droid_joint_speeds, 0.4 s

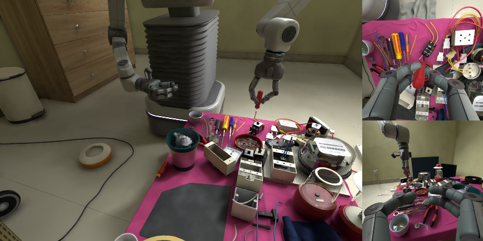R joints 16 21 -35 105 108 -43 -12, 439 89 445, 17 98 0, 98 -17 0, 21, tips 0 -20 129, 12 18 130, -12 19 130. L joints 38 99 -68 135 47 -40 -37, 388 419 424, 1 -7 -100, 6 100 -7, 4, tips 0 10 144, 12 -11 145, -12 -11 146. Torso joints 10. Camera 1080 348 750, -79 -29 -55, -32 95 -4

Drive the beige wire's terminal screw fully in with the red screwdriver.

[0.00, 0.00, 0.00, 0.00, 0.00, 0.00, 0.00, 0.83, 0.000, 0.000, 0.000, 0.000, 0.000, 0.000, 0.000, 0.000, 0.000, -0.01, 0.00, -0.01, 0.00, -0.06, 0.00, 0.01, 1.00, 0.000, 0.000, 0.000, 0.000, 0.000, 0.000, 0.000, 0.000, 0.000, 0.000]
